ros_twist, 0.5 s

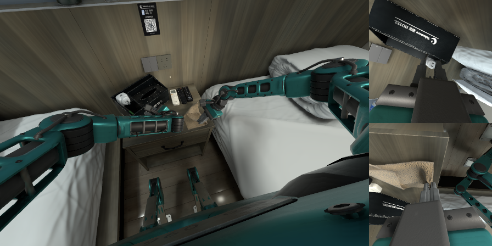R 464 -207 50, 5 47 -88, -97 -19 -15, 4. L 538 44 121, 77 48 -42, -60 76 -25, 22. Camera 109 -19 592, 55 -15 -82, -26 -96 0

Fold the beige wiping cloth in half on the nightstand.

right_twist: {linear: {x: 0.000, y: 0.000, z: 0.000}, angular: {x: 0.00, y: 0.00, z: 0.00}}
right_gripper: {position: 0.005}
left_twist: {linear: {x: -0.062, y: -0.136, z: -0.010}, angular: {x: -1.01, y: 0.39, z: 0.12}}
left_gripper: {position: 0.022}
